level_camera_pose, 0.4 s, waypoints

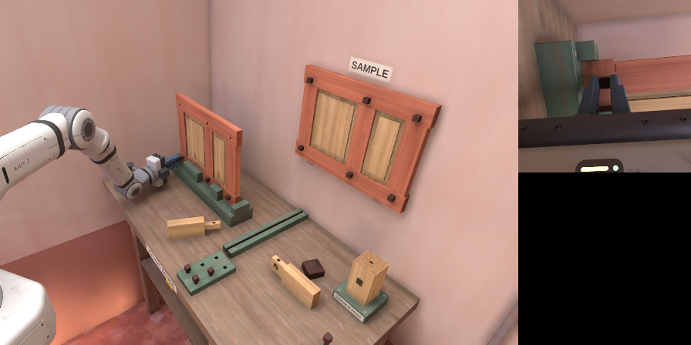R -287 645 1117, 54 -1 84, 0 -100 -1, 13. Base. Camera 1503, 3 52 85, 100 -5 0
R428661529554499584500400499013 B500500500

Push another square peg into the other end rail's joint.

R432661532554499584500400499000
